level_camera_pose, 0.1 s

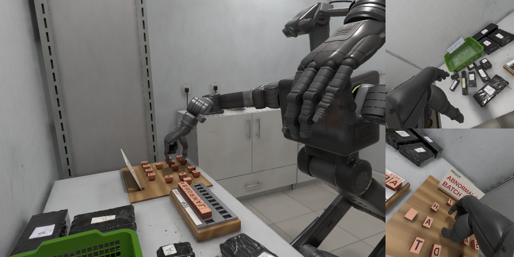R -83 330 961, 0 100 0, -96 0 -28, 24, tips 15 20 124, 15 73 125, 7 44 74, -10 40 66, -21 39 59. L 186 78 365, 0 100 0, 92 0 38, 96, tips 15 12 123, 21 -106 124, 4 -106 125, -13 -107 122, -28 -104 102. Base. Camera 415, -1 21 98, 100 5 0
R479583490500600500404500472024t500500500i500500500m500500500r500500500l500500500 L546520341500600500592500538096t500500500i500500500m500500500r500500500l500500500 B500500500

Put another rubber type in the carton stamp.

R475583505500600500404500473024
